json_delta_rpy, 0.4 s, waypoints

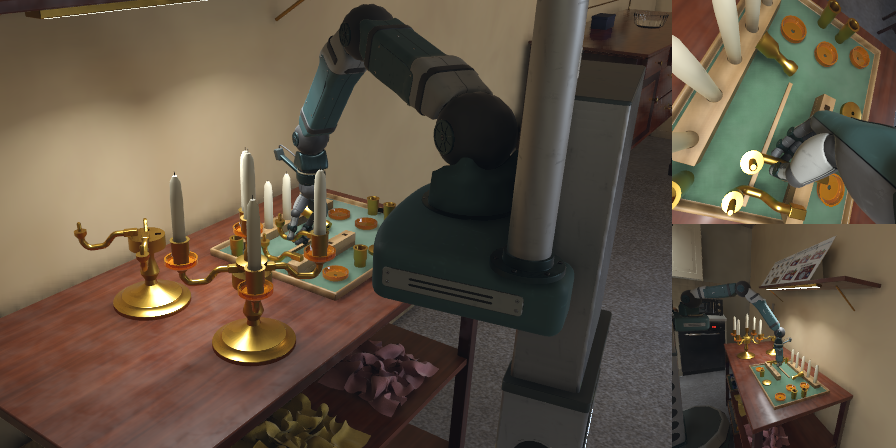R 537 -343 817, 30 52 -80, -40 -69 -60, 4, tips 15 38 124, 24 57 125, 8 56 126. Base. Camera -178 981 1503, 38 -83 -40, -90 -43 2

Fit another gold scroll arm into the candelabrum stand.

{"arm": {"position": {"x": 80.0, "y": 88.4, "z": 88.0}, "rotation": {"roll": -0.1, "pitch": -1.0, "yaw": -17.0}, "grip": 0.00, "thumb": {"thumb_x": 1.8, "thumb_y": 19.8, "thumb_z": -8.0}, "index": {"index_x": -2.5, "index_y": -9.8, "index_z": -4.0}, "middle": {"middle_x": -1.5, "middle_y": -11.2, "middle_z": -5.2}}}
